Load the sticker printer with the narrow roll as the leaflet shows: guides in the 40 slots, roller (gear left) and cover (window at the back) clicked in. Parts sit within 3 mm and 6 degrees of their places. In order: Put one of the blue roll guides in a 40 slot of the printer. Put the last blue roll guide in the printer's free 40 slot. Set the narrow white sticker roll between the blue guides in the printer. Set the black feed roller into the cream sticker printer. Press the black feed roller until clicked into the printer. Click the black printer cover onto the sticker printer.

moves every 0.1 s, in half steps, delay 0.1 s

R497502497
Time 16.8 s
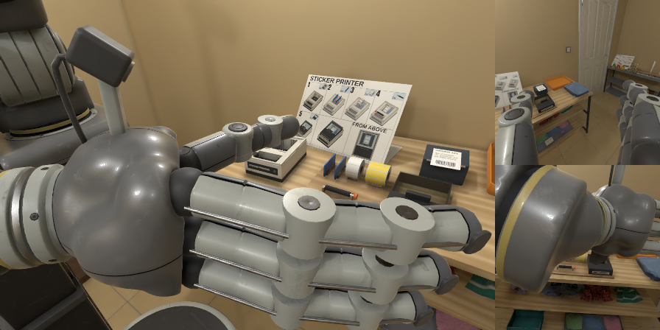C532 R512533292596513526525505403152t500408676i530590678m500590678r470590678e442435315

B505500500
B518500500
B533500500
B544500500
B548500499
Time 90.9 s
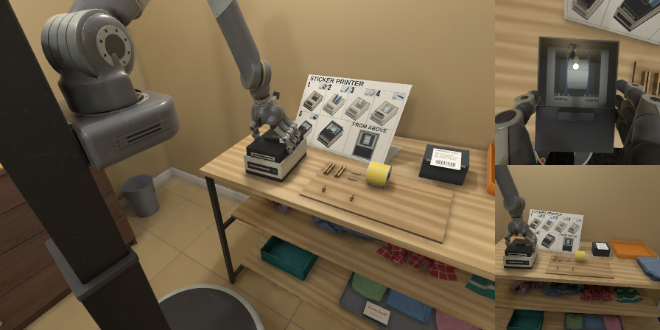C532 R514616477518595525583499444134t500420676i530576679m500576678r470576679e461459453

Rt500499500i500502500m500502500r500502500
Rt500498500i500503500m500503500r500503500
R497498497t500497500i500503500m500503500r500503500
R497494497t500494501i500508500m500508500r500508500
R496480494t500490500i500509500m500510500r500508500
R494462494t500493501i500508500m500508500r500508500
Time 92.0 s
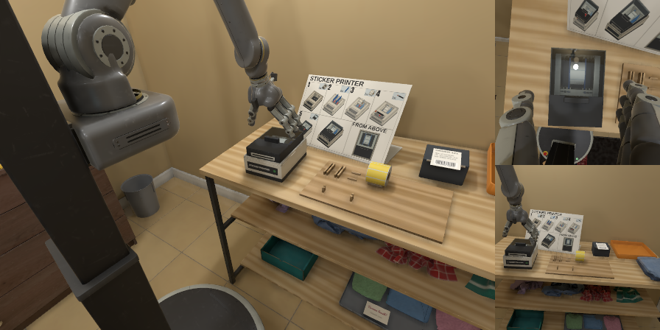C532 R513597475518595526583499444152t500407676i530591678m500590678r470590678e460441437

R481462481
R489484490
R494498494
hold
hold
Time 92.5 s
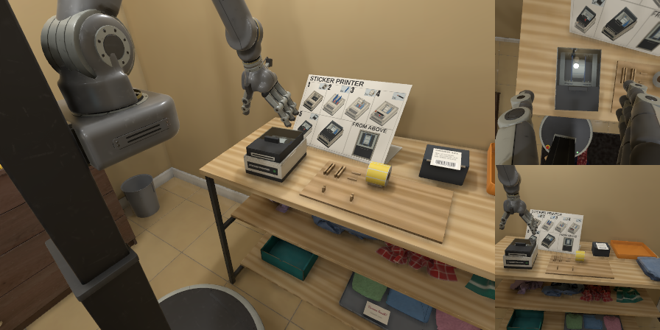C532 R509586472518595526583499444152t500407676i530591678m500590678r470590678e452434430

hold
hold
hold
hold
hold
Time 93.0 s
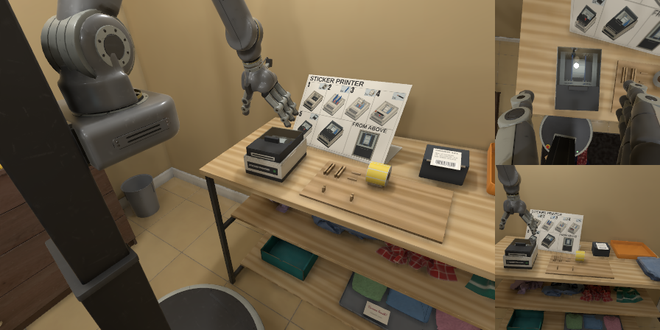C532 R509587472518595525583500444152t500407676i530591678m500590678r470590678e452434430

hold
hold
R497504497
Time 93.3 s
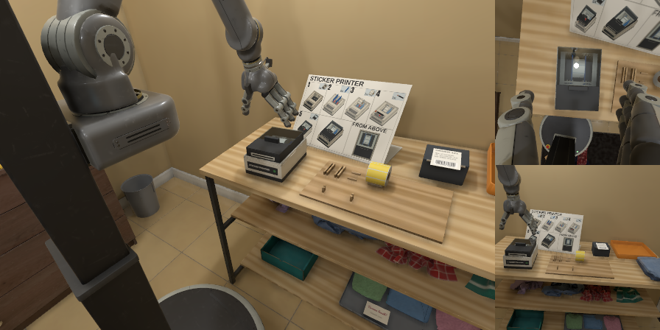C532 R509587472518595525583500444152t500407676i530591678m500590678r470590678e452434430

done
